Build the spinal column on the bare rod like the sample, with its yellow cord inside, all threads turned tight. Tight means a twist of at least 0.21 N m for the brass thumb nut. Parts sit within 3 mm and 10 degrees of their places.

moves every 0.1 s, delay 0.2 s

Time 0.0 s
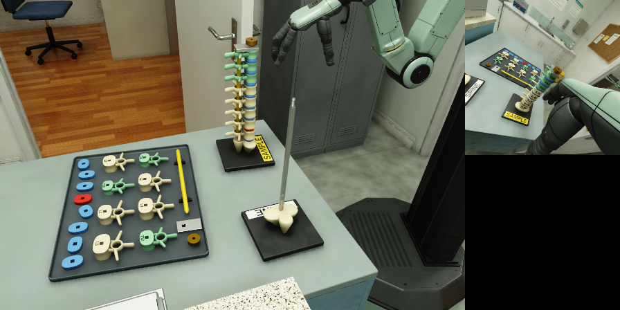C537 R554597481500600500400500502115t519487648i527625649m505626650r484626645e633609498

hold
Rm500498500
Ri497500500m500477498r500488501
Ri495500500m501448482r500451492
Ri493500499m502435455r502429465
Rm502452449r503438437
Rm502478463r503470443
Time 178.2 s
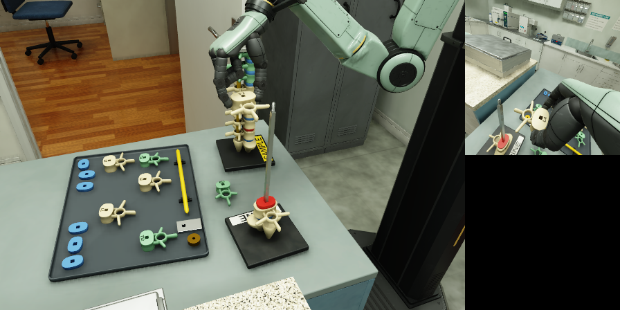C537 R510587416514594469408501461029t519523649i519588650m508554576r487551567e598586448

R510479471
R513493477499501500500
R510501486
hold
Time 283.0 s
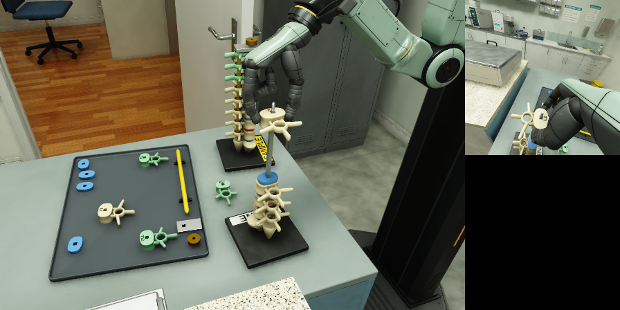C537 R524592398507592461401502488026t520525649i520587650m508554576r486552567e623584448

R501547500
R501538500
R500528500
R500518500
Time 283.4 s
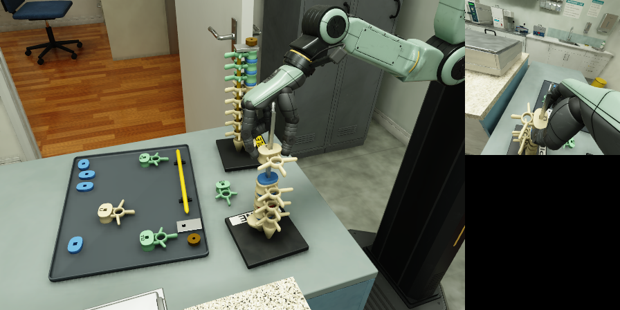C537 R525611398507592461401502488026t520525649i520587650m508554576r486552567e630583450

R500511500
hold
R500501500
hold
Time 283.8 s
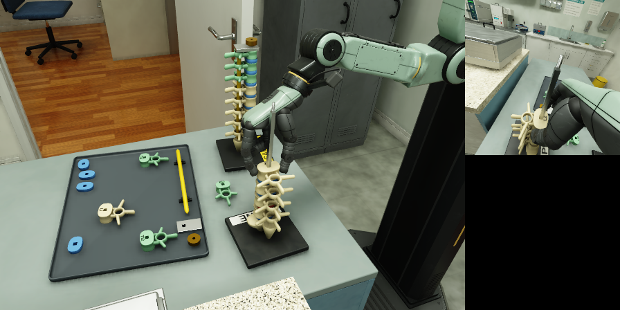C537 R525620398507592461401502488026t520525649i520587650m508554576r486552567e632583451

hold
Ri502486497
Rt500509499i500493500m500500501
Rt500494502i499510503m500499504r500499502
Rt500476502i500524502m500498508r500498506
Rt500470500i500536497m500499508
Rt500471497m500500507r500497509
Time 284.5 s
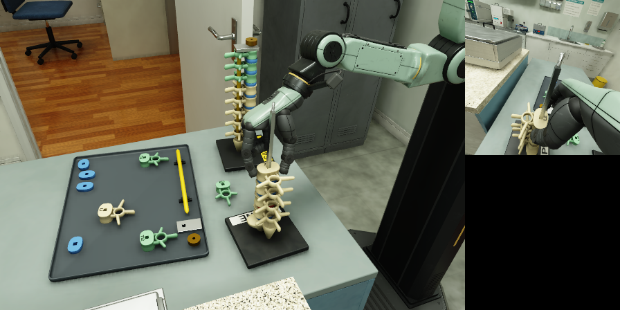C537 R525621398506592461401502488037t520518651i519597653m508553580r487551569e632583451

Rt500482497m500500507r500498508
Rt500490498i500504499r500499506
Ri500501500
Ri500501500
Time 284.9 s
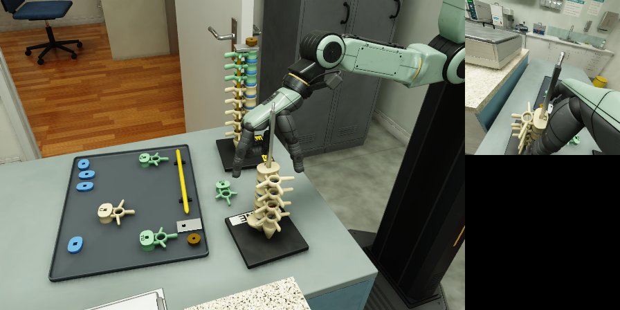C537 R525621398506592461401502488081t519488648i519624648m508552589r487548579e632583451

Rt500499500
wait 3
R500490506t500505501i500491502
R498481513t500509501i500487502
R491477521499502500500t500512501i500485501
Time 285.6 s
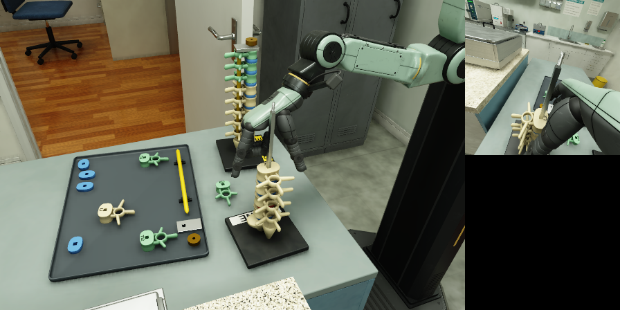C537 R525621398506592461401502488083t519487647i519625648m508552590r487548580e632583451

R482477527498503501500t500510501i500488500
R469481519498505502500i500489500
R457485507497506502500t500505499i500490495
R452489500497506502500t500503498i501489489
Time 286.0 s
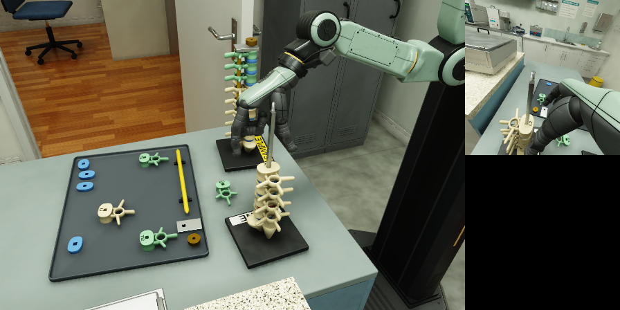C537 R520611407504591460400501491063t519498650i519609650m508552590r487548580e630583449

R452491497497507502500t500506499i502490484
R452491494497507503500t500508500i501496491
R452490493497506504500t500509496i501497492
R452491493497506503500t501510489i501498495
